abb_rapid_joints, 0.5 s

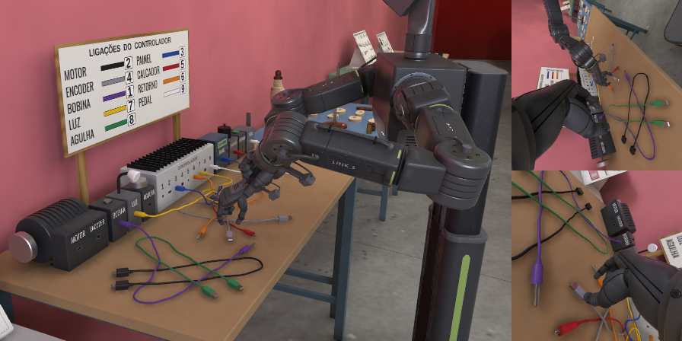R joints 72 -3 -102 81 32 -81 76, 508 109 57, 9 -25 -96, 97 26 3, 17, tips 13 19 105, 12 61 105, 5 36 62, -8 34 56, -18 33 50. L joints -18 79 25 109 117 -64 -98, 452 370 242, 57 -5 -82, 9 100 0, 18, tips 12 -18 104, 13 -60 106, 6 -37 62, -8 -34 55, -18 -33 50. Torso joints 782. Base. Camera 386 1406 652, 4 -94 -33, -100 -5 2
T_ROB_R: MoveAbsJ [72.2,-2.9,-101.7,80.8,32.0,-80.9,75.9], vmax, fine, tool0;
T_ROB_R: g_MoveTo 17.3;
T_ROB_R: Set_thumb [12.8,18.6,104.7];
T_ROB_R: Set_index [12.3,60.8,105.4];
T_ROB_R: Set_middle [5.1,36.2,61.8];
T_ROB_R: Set_ring [-8.1,33.9,55.7];
T_ROB_R: Set_little [-17.6,32.6,49.9];
T_ROB_L: MoveAbsJ [-17.6,79.1,24.7,108.8,117.2,-64.5,-98.1], vmax, fine, tool0;
T_ROB_L: g_MoveTo 17.8;
T_ROB_L: Set_thumb [12.3,-18.2,104.5];
T_ROB_L: Set_index [12.9,-60.2,105.6];
T_ROB_L: Set_middle [5.6,-37.1,62.4];
T_ROB_L: Set_ring [-8.4,-33.8,55.5];
T_ROB_L: Set_little [-18.0,-33.2,49.7];
Set_torso [781.9];
Set_base [0.0,0.0,0.0];

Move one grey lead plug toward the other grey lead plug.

T_ROB_R: MoveAbsJ [70.1,-2.7,-101.8,79.4,30.2,-80.3,76.6], vmax, fine, tool0;
T_ROB_R: g_MoveTo 17.5;
T_ROB_R: Set_thumb [12.4,19.3,104.7];
T_ROB_R: Set_index [11.8,60.2,105.1];
T_ROB_R: Set_middle [4.7,36.5,61.8];
T_ROB_R: Set_ring [-8.2,33.7,54.9];
T_ROB_R: Set_little [-17.4,32.5,49.8];
T_ROB_L: MoveAbsJ [-17.6,79.1,24.7,108.7,117.3,-64.4,-98.1], vmax, fine, tool0;
T_ROB_L: g_MoveTo 17.3;
T_ROB_L: Set_thumb [12.3,-18.3,104.5];
T_ROB_L: Set_index [12.8,-60.3,105.5];
T_ROB_L: Set_middle [5.5,-37.1,62.4];
T_ROB_L: Set_ring [-8.4,-33.8,54.8];
T_ROB_L: Set_little [-17.8,-33.2,49.7];
Set_base [0.0,-0.1,0.0];
